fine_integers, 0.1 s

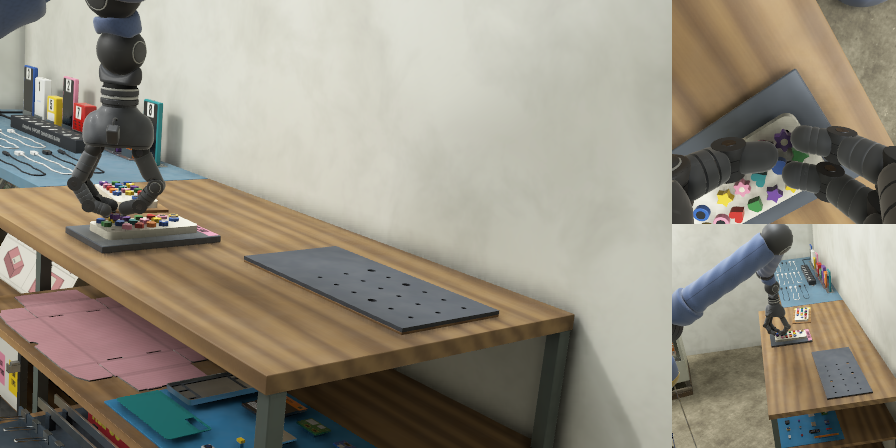R 621 -474 54, 0 -1 -100, 15 99 -1, 6, tips 0 -16 159, 15 14 161, -15 10 160. Base. Camera -1001 -502 429, 95 -20 -22, -18 -98 9
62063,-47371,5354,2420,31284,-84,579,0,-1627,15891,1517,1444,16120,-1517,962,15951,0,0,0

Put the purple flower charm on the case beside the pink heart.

62256,-47253,4513,2407,31232,6,0,0,-1450,15775,1517,1098,15969,-1517,951,15938,-1,-1,0
